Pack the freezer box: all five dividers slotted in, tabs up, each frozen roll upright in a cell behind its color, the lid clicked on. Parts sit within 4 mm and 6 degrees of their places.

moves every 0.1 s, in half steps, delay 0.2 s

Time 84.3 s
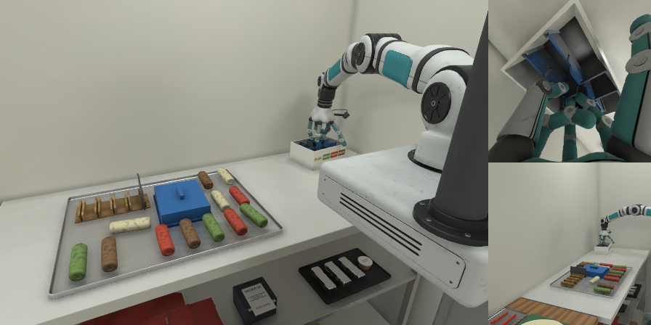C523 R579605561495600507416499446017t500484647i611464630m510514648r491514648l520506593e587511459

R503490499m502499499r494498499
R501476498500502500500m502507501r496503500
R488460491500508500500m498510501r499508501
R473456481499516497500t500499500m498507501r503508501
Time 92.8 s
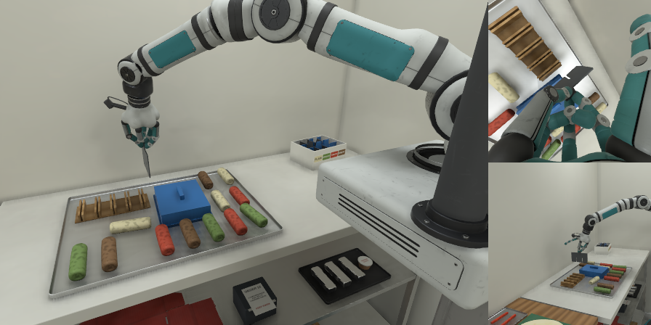C523 R421577472484593534591500542001t500494646i611464630m506508647r494508647l520506593e518491407

R612498561
R612498561501498498500
R612498561
R612498561
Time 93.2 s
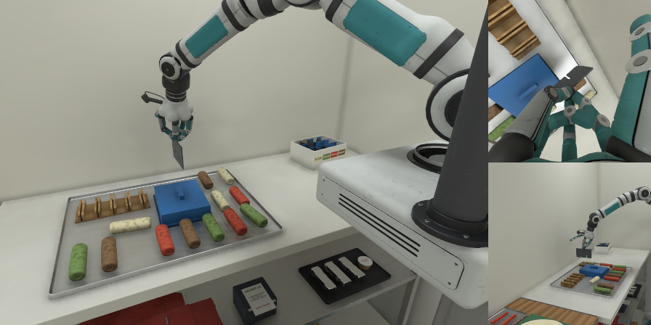C523 R445576485484593534590499543001t500494646i611464630m506508647r494508647l520506593e530475411

R612498561501498498500
R610498560
R612500561501498498500
R612500561
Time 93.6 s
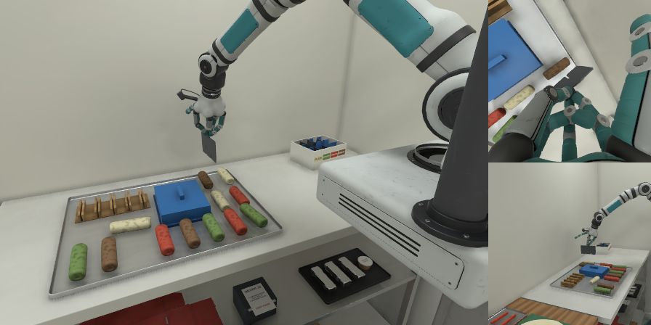C523 R466576497484593535590498544001t500494646i611464630m506508647r494508647l520506593e542467416

R612498561501498498500
R611498562
R612500561
R610498560501498498500
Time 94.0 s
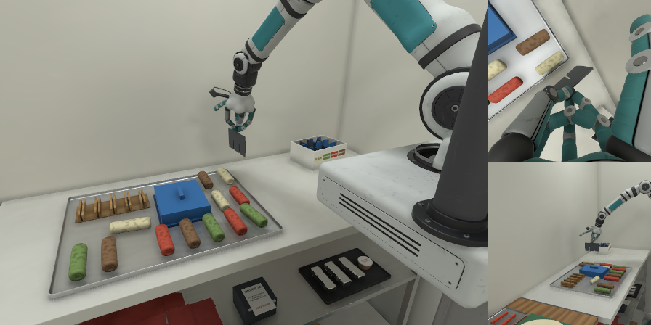C523 R494577512485593535589498546001t500494646i611464630m506508647r494508647l520506593e553463421

R609496562
R612498561501498498500
R612500561
R612500561501498498500
